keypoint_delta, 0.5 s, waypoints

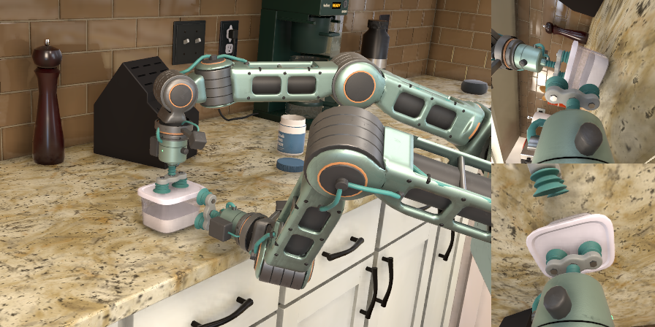R -110 430 1166, 0 100 0, -64 0 -77, 0. L -48 444 1116, -77 -5 64, -3 100 3, 40. Camera 1475, 2 30 95, 100 -7 0

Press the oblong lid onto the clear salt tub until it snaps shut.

R500506499526499531475499469 L501500500
